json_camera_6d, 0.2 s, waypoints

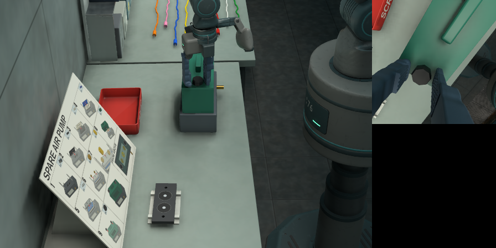R 53 -127 1773, 2 80 60, 96 -18 20, 41. Camera 1146, -2 -80 -60
{"arm": {"position": [0.053, -0.127, 1.773], "rotation": [-0.262, -0.579, 0.772, 0.965, -0.176, 0.196], "gripper": 0.041}}

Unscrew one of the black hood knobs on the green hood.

{"arm": {"position": [0.052, -0.121, 1.765], "rotation": [0.273, -0.587, 0.762, 0.962, 0.146, -0.232], "gripper": 0.041}}
